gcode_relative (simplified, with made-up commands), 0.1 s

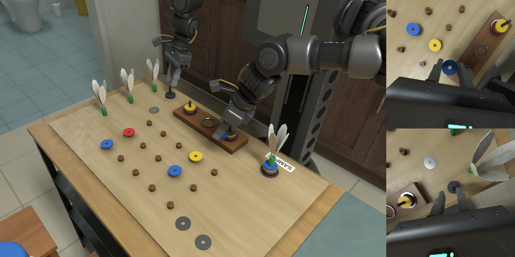R 452 -198 79, 28 -4 -96, -16 -99 -1, 28. L 513 133 96, 22 -37 -90, -86 -50 -1, 37. Base. Camera 969 605 648, -47 -61 -64, -80 61 0

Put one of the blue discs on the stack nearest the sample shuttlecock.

T1 G91 G1 X1.0 Y-2.0 Z-1.1 A0.1 B0.3 C-1.4 S27.6
T2 G91 G1 X-13.7 Y-4.6 Z-0.2 A0.0 B0.0 C0.0 S32.5
